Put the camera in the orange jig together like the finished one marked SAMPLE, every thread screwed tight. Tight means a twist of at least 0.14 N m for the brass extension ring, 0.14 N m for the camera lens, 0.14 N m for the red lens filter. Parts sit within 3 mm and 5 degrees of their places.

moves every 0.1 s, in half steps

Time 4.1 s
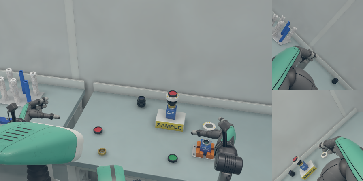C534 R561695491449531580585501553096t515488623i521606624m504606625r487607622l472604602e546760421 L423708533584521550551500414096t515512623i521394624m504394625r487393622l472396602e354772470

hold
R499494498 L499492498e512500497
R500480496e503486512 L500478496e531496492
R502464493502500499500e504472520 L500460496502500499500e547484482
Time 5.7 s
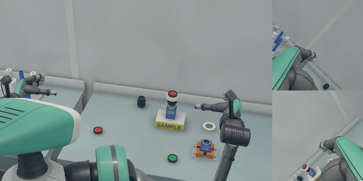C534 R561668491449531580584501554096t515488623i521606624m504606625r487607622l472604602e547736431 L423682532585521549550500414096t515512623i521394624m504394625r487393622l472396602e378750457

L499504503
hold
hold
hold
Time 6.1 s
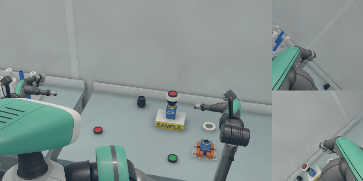C534 R561669491449531580584502554096t515488623i521606624m504606625r487607622l472604602e547736432 L423682533584521549550500414096t515512623i521394624m504394625r487393622l472396602e378751457

B502500497
R500498500 B508501491
B517503482
B525504474
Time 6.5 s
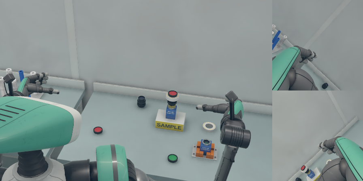C534 R563668490451531582586501551096t515488623i521606624m504606625r487607622l472604602e547736432 L426682536586521547548501412096t515512623i521394624m504394625r487393622l472396602e378751462

B532505466
B538506460
B543506455
B545506452
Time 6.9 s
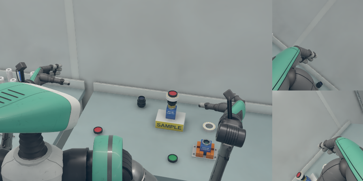C534 R566668491461531587591501541096t515488623i521606624m504606625r487607622l472604602e544736434 L435682553591520537537500407096t515512623i521394624m504394625r487393622l472396602e380751482

B546506450
B546506450
B544506453
B540506457
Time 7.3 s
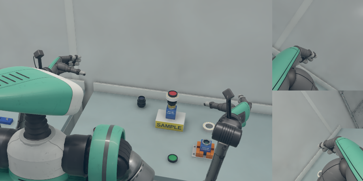C534 R571668491473531591596501528096t515488623i521606624m504606625r487607622l472604602e542736437 L450682569595521524524500403096t515512623i521394624m504394625r487393622l472396602e385751506

B535505463
B529504470
B521503478
B513502486
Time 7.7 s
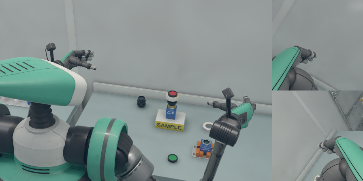C534 R574669491480531593598502520096t515488623i521606624m504606625r487607622l472604602e540736439 L459682579596521516517500401096t515512623i521394624m504394625r487393622l472396602e390751522

hold
hold
hold
hold
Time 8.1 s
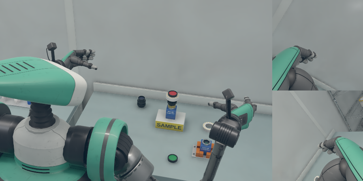C534 R574668490481531593598501520096t515488623i521606624m504606625r487607622l472604602e540736440 L460682578597521516516500401096t515512623i521394624m504394625r487393622l472396602e391751524

hold
hold
hold
Ri501500500m501500500r500484501l500495502
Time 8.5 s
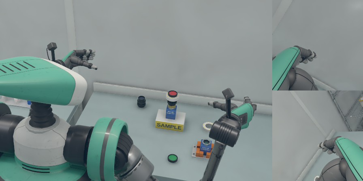C534 R574668491481531593598501520096t515488623i521606624m504606625r487607622l472604602e540736440 L460682579597521516516500401096t515512623i521394624m504394625r487393622l472396602e391751524

Ri502500500r500456492l502471507
Ri502500500m502500500r502439465l506443491
Rr503455448l507443463
Rl504470455
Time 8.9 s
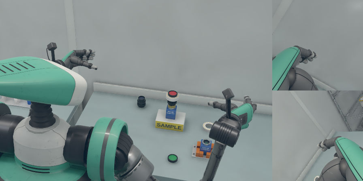C534 R574668490481531593598501520096t515488623i523605624m506606625r489542587l478545592e540736440 L460682578597521516516500401096t515512623i521394624m504394625r487393622l472396602e391751524

Rl500494469
Rl500500491
Rt500501500i500495501m500498500r500500496l501500496
R498504510500492492500t500507501i500490501m500493500
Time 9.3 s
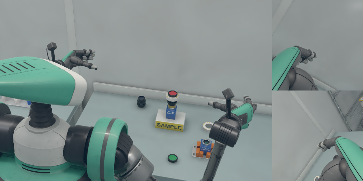C534 R574668490481531593598501520096t515488623i523604625m506606625r490540569l479538562e540736440 L460682578597521516516500401096t515512623i521394624m504394625r487393622l472396602e391751524

R495512524500480479500t500511501i500486501m500488500
R488522541498472472500t500515501i501488500m500488500
R484532553498472472500t500512500i501489500m500488500
R479538563498472472500t500512500i500490500m500488500
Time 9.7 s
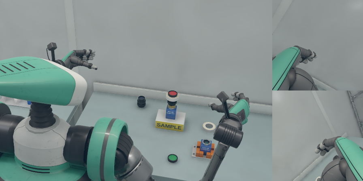C534 R571674499470537588591484537067t515505624i524585626m506589625r490540567l479539560e537740442 L460682578597521516516500401096t515512623i521394624m504394625r487393622l472396602e391751524

R473542568498472472500t500506500i500495500m500489500
R467546568498472472500t500506500i500496500m500495500
R465550565498472472500t500503500i500499500m500499500
R462550562500472470500t500512499i499494499m500496499r500501498l500500498
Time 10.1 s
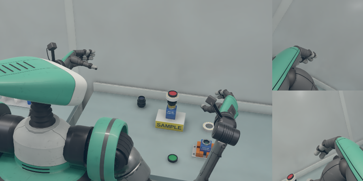C534 R565682511463544582579469553055t515512624i524581626m506582625r490540567l479539560e532746445 L460682578597521516516500401096t515512623i521394624m504394625r487393622l472396602e391751524

R458550560500472470500t500502500i500499500m500499500r500500499l500500499
R455550557498472472500t500499500i500501500
R454552556498472472500r500500501l500500501
R451554553498472472500
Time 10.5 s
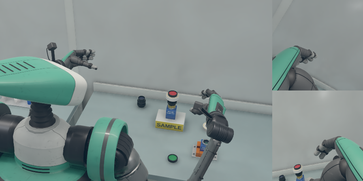C534 R555694524457554572557454568052t515514624i524580625m506581625r490540566l479539559e527750447 L460682578597521516516500401096t515512623i521394624m504394625r487393622l472396602e391751524

R448554550500472473500
R444554546498472472500
R443554541498472472500
R442554540498472472500
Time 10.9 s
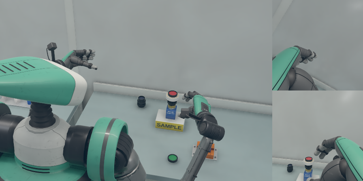C534 R544705533455563563532446578052t515514624i524580625m506581625r490540566l479539560e522754448 L460682578597521516516500401096t515512623i521394624m504394625r487393622l472396602e391751524

R440554538498472472500
R439554534498472472500
R438554533498472472500
R435554530498472472500
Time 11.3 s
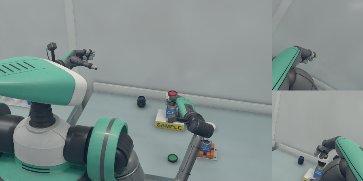C534 R532716540457573554505443582052t515514624i524580625m506581625r490540566l479539560e519755448 L460682578597521516516500401096t515512623i521394624m504394625r487393622l472396602e391751524

R434554528498472472500
R432554527498472472500
R434554525498472472500
R432554524498472472500
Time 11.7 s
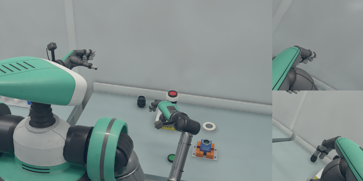C534 R518728545463581545478445581052t515514624i524580625m506581625r490540566l479539560e518756447 L460682578597521516516500401096t515512623i521394624m504394625r487393622l472396602e391751524

R431554520498472472500
R428552517498470472500
R427552512498470472500
R428552507498472472500
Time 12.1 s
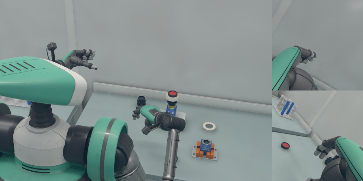C534 R504739548472589537452454574052t515514624i524580625m506581625r490540566l479539560e519755447 L460682578597521516516500401096t515512623i521394624m504394625r487393622l472396602e391751524

R426552502498472472500e501500501
R425550492498472472500
R424546485501472472500
R423544478498472472500
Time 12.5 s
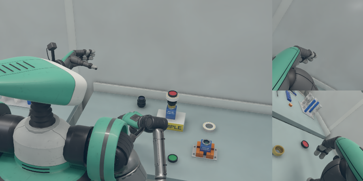C534 R491748547482593533433464565052t515514624i524580625m506581625r490540566l479539560e520754446 L460682578597521516516500401096t515512623i521394624m504394625r487393622l472396602e391751524

R425544477498472472500
R424546480494472473500
R424548485490472474500
R434544496481476479500
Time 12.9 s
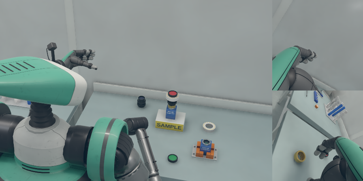C534 R474758543497597525414484549052t515514624i524580625m506581625r490540566l479539560e523753450 L460682578597521516516500401096t515512623i521394624m504394625r487393622l472396602e391751524

R447540505474482486500e494510576
R463530510466490493500
R473520512465498497500
R485508508473500500500
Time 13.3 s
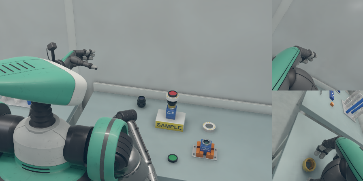C534 R467764544501600503411499546052t515514624i524580625m506581625r490540566l479539560e522754465 L460682579597521516516500401096t515512623i521394624m504394625r487393622l472396602e391751524

R494502503487500501500
hold
hold
R500500500
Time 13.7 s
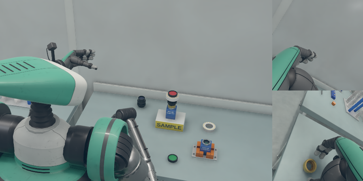C534 R467764544500600500411500545052t515514624i524580625m506581625r490540566l479539560e521754468 L460682578597521516516500401096t515512623i521394624m504394625r487393622l472396602e391751524

R499502501
R494510500
R492516497t500505500i500496500m500495500
R494520497t500511500i500490500m500490500
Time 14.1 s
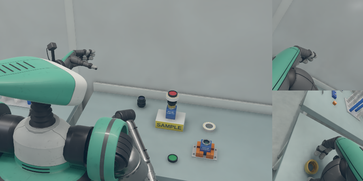C534 R466767543500600500411500545047t515516624i524578625m506578625r490540566l479539560e521755467 L460682578597521516516500401096t515512623i521394624m504394625r487393622l472396602e391751524

R497518500t500512500i500488500m500488500
R500514500t500507499i500497499m500497499r500500499l500500499
R499508499t500499500i500499500m500499500r499500500l501500500
R499504499t500503499i500497499m500497499
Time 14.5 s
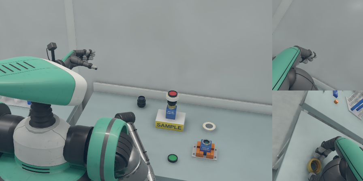C534 R466769543500600500411500545032t515524624i524571625m506571625r490540566l479539559e521755466 L460682578597521516516500401096t515512623i521394624m504394625r487393622l472396602e391751524

Rt501517496i499489498m500490497r500500498l500500498
Rt503530490i498484496m500485495r500500497l500500497
Rt504532488i498484495m499484494
R500498500t503528490i498485496m499486495r500500497l501501497
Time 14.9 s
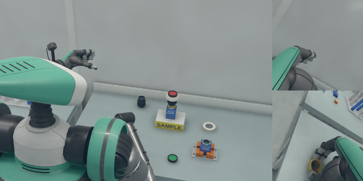C534 R466770543500600500411500545025t515527624i524567625m506567624r490540563l479539557e521755466 L460682578597521516516500401096t515512623i521394624m504394625r487393622l472396602e391751524

R504486499510498502500t503524492i498487497m500488496r500500497
R513468499520496504500t502520494i499489498m501490497l501501498
R534454496525496504500t502516496i499491498m501492498r500500497l500500498
R558450495527494503500t501511497i499494498m500494498l500500498
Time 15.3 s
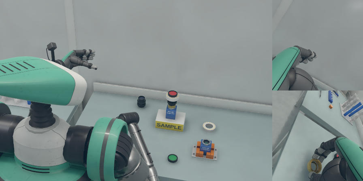C534 R470763543498599513410492543026t515526624i524568625m507568625r490540560l479540554e523754462 L460682578597521516516500401096t515512623i521394624m504394625r487393622l472396602e391751524

R581452496525494501500t501507499i499496499m500496499r500501497l500500498e532480452
R596456499523494498500t501505499i499497499m500497499l500501498e529478455
R603462500517494495500t501505499e530476467
R608466502512492489500r500502499e536472483
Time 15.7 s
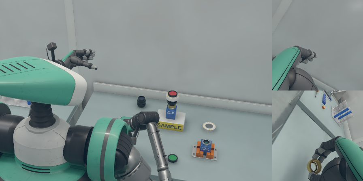C534 R489755544499596528408488537028t515525624i524568625m506568625r490541557l478541551e529749453 L460682578597521516516500401096t515512623i521394624m504394625r487393622l472396602e391751524

R609472503505492485500t500507498e537470499
R609474503499492484500t501509498i499496499m500496499
R609474503496494484500t501510498i499495499l500501500
R609476503496494484500t501512497i499494499m500494498
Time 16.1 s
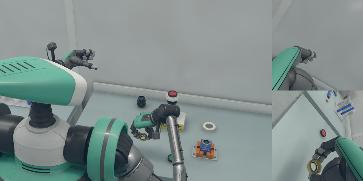C534 R511750544508595529406498533027t515526624i524568625m506568625r490543557l478542551e537743453 L460682578597521516516500401096t515512623i521394624m504394625r487393622l472396602e391751524

R609478503496492484500r500501499
R609480503495492483500
R610480502494494484500t501510498
R610482502495494486500
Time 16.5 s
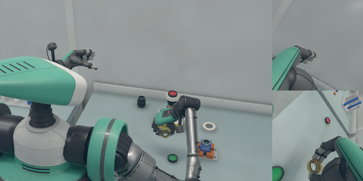C534 R534746544516595526404509528027t515526624i524568625m506568625r490543556l478542551e544735455 L460682578597521516516500401096t515512623i521394624m504394625r487393622l472396602e391751524

R610484502493492490500t501509498i499495498m500495498
R612486503490492493500i499495499e539438519
R613490505484494501500t500509498i500496499m500496499e538428527
R613494505480494508500t500510498i499495499e535424538
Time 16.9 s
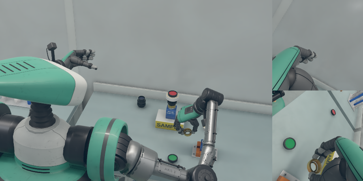C534 R556744545517597519403513521027t515526624i524568625m506568625r490543556l478542551e551724459 L460682578597521516516500401096t515512623i521394624m504394625r487393622l472396602e391751524

R603500503480496513500e523440555
R591508501479496516500i499495499e511456566
R566514502479498519500t501509498e501468572
R544514503479496519500e494472573
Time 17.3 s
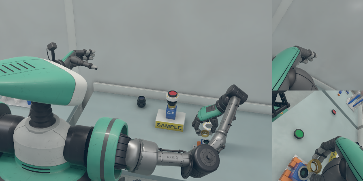C534 R573746545504600505401503517027t515526624i524568625m506568625r490543556l478542551e554714471 L460682578597521516516500401096t515512623i521394624m504394625r487393622l472396602e391751524

R520510504485498514500t501508498i499496499
hold
R497502500497500500500t501507499
R499500499t501508498
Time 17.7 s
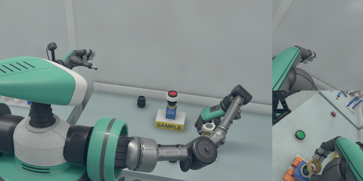C534 R574747545500600500401500516028t515525624i523568625m506568625r490543556l478542551e553712478 L460682578597521516516500401096t515512623i521394624m504394625r487393622l472396602e391751524

hold
hold
R500508503499500499500t501509498i500495499
R501518501t501511498m499495498e500498500
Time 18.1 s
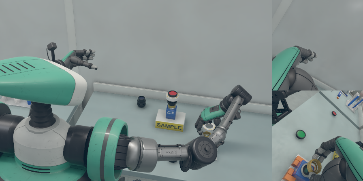C534 R574748546500600500401500516027t515525624i524568625m506568625r490543556l478542551e553712479 L460682578597521516516500401096t515512623i521394624m504394625r487393622l472396602e391751524

R503524503e501496499
R503524500500500497500t501512498i499494499m500494498e504496496
R503520500t501511498
R500512500t501509498
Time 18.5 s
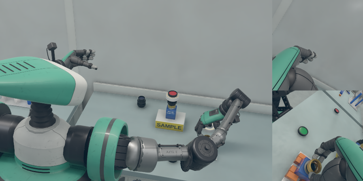C534 R575752546501600499401502515027t515526624i524567625m506567625r490543556l478542551e553711478 L460682578597521516516500401096t515512623i521394624m504394625r487393622l472396602e391751524

R500510500t501507498i499496499m500496499
R499508501t501505499i499497499m500497499
R500506500t501505499r500499501l501499501
R499504499r500499502
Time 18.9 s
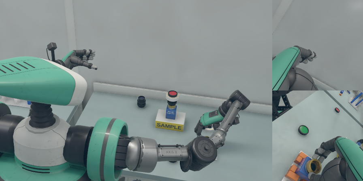C534 R575754546501600500401501515028t516525624i524568625m506567625r490543557l478541552e553712478 L460682578597521516516500401096t515512623i521394624m504394625r487393622l472396602e391751524

R499504499t500507498
R500502500t500508498i499496499r499500500
Rt500510498m500496499l500501499
Rt501513498i499494499m500495499r500501499
Rt501514497i499493498m500494498r500501499
Rt501513497
Rt500510498i499495499m500495499r500500499
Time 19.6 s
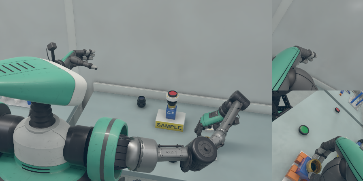C534 R575755546501600500401501516027t516526624i524567625m506567625r490543557l478542551e553712478 L460682578597521516516500401096t515512623i521394624m504394625r487393622l472396602e391751524

Rt500508498i500496499m500497499
Rt500507498e504488496
Re509478495
Rt500507499i499497500e510474493
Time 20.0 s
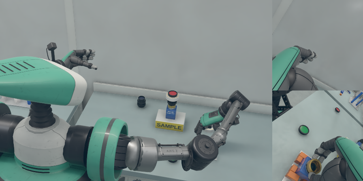C534 R575755546501600499401502515027t516525624i524567625m506567625r490543556l478542551e554710477 L460682578597521516516500401096t515512623i521394624m504394625r487393622l472396602e391751524

Rt500511498i499495499m500496499e509476495
Rt500513498i499494499m500495499e507476493
R503500500501506501500t500511498i499495499m500496499
R500500500501522501500t500509498i499496499
